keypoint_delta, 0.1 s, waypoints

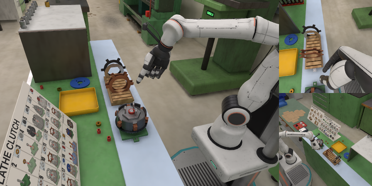R 21 498 798, -50 77 -40, 11 52 85, 2, tips 21 50 176, 23 83 178, 9 62 105, -14 57 94, -30 56 84. Base. Camera 1498, 2 59 81, 100 -4 0

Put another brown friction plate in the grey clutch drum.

R483476514503525546497510542t500500500i500500500m500500499r500500500l500500500 B500500500
